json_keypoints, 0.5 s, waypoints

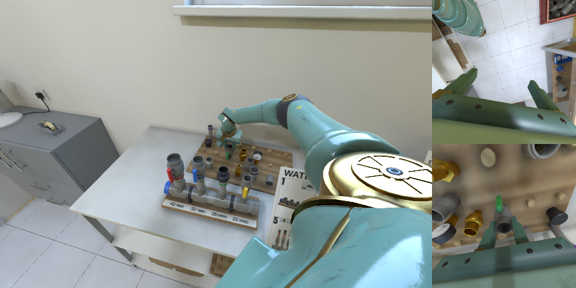R 506 -573 77, 10 -23 -97, 90 43 -1, 32. L 212 580 529, 0 0 -100, 0 100 0, 110. Base. Head -46 40. Camera 107 -61 642, 53 -55 -64, -72 -70 0
{"right": {"points": [493.8, -544.8, 193.4, 482.8, -583.9, 77.5, 529.3, -561.7, 77.1]}, "left": {"points": [212.8, 579.9, 649.0, 212.4, 644.9, 529.1, 212.4, 514.9, 529.0]}, "base": [0.0, 0.0, 0.000], "head": [-0.800, 0.698]}

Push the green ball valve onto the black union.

{"right": {"points": [480.5, -524.5, 259.5, 474.2, -562.2, 143.8, 512.1, -543.8, 143.4]}, "left": {"points": [212.8, 580.2, 648.9, 212.7, 645.2, 528.9, 212.7, 515.2, 528.9]}, "base": [0.3, 0.2, 0.001]}
